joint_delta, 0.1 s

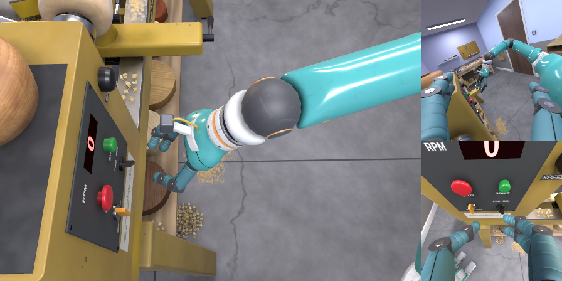R joints -29 127 66 119 -73 44 -71, 482 -167 1123, 53 43 -73, 64 -77 1, 38, tips 0 -28 145, 12 27 146, -12 27 146. L joints 68 48 31 133 -63 79 -101, 288 130 1312, 12 -99 -7, -90 -8 -43, 126, tips 0 75 145, 12 -74 147, -12 -74 147. Torso joints 441. Camera 279 -64 1698, 25 -29 -92, -80 -60 -3

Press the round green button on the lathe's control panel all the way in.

R498511499488504496497502t500499500i500501500m500501500
